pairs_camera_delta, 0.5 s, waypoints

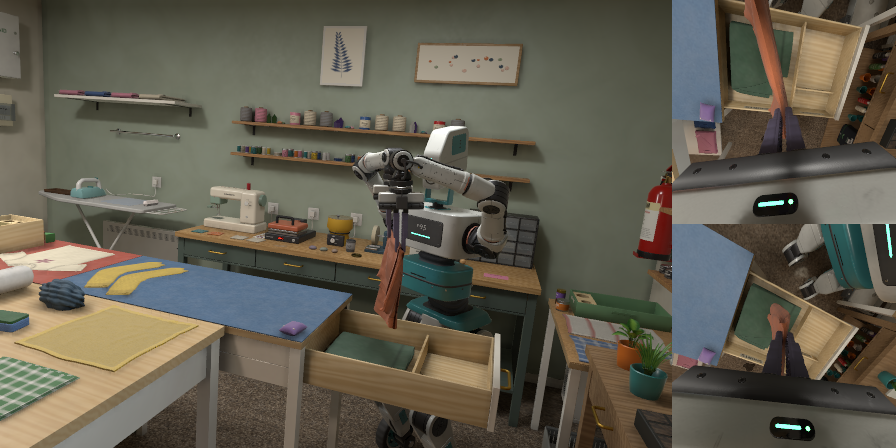R 190 34 1615, 0 99 15, 100 1 -2, 7. L 191 72 1415, 1 99 15, 100 0 -5, 7. Base. Camera 724, 8 -98 -17

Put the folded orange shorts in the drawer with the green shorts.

R: position x=+85 y=+45 z=-16 rotation rx=-0.4 ry=+15.3 rz=-0.9 grip=-2 | L: position x=+28 y=+40 z=-7 rotation rx=-1.1 ry=+13.6 rz=-1.2 grip=-3 | base forward=+0 left=+0 turn_left=+0.0
